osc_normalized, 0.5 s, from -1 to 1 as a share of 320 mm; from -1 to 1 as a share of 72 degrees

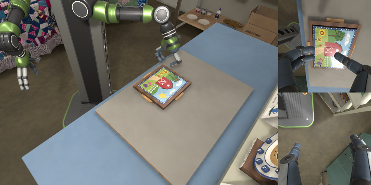R 237 -196 834, 24 4 -97, 96 12 24, 126, tips 0 -75 146, 12 74 147, -12 74 147. L 152 487 927, 0 0 -100, 67 74 0, 45, tips 0 31 129, 12 -30 130, -12 -31 131. Base. Camera 848 351 1496, -65 1 -76, -4 100 5

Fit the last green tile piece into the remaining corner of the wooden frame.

[0.000, 0.000, 0.000, 0.000, 0.000, 0.000, -1.00, 0.000, 0.000, 0.000, 0.000, 0.000, 0.000, 0.000, 0.000, 0.000, 0.139, -0.011, 0.159, 0.002, -0.003, 0.007, 0.28, 0.000, 0.000, 0.000, 0.000, 0.000, 0.000, 0.000, 0.000, 0.000, 0.000, 0.000, 0.000]
